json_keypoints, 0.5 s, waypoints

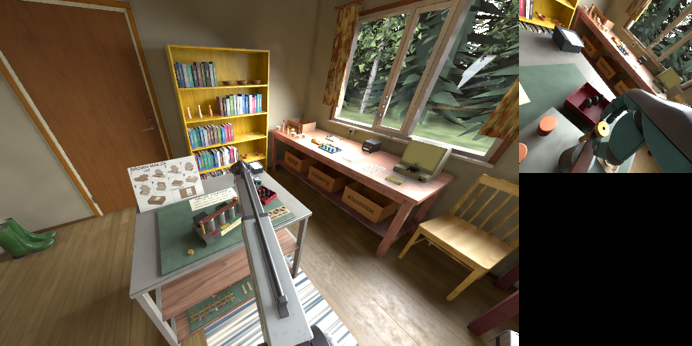R 723 -402 166, 0 0 -100, 17 -99 0, 37, tips 15 22 122, 23 74 123, 6 74 122, -9 31 78, -18 32 70. Base. Camera 24 113 797, 67 -54 -51, -63 -78 0
{"arm": {"points": [723.0, -401.5, 286.4, 717.7, -373.5, 166.4, 727.5, -429.7, 166.4], "thumb": [14.6, 21.8, 121.6], "index": [23.3, 73.9, 122.7], "middle": [6.0, 73.7, 122.4], "ring": [-8.7, 31.2, 78.1], "little": [-18.3, 31.8, 69.7]}, "base": [0.0, 0.0, 0.000]}

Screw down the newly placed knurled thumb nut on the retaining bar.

{"arm": {"points": [748.1, -424.6, 285.3, 738.5, -404.1, 165.2, 757.7, -446.5, 165.5], "thumb": [15.3, 21.7, 121.9], "index": [23.3, 73.7, 122.6], "middle": [6.1, 73.6, 122.2], "ring": [-9.0, 30.7, 77.7], "little": [-18.1, 32.1, 70.4]}, "base": [0.0, 0.1, 0.000]}
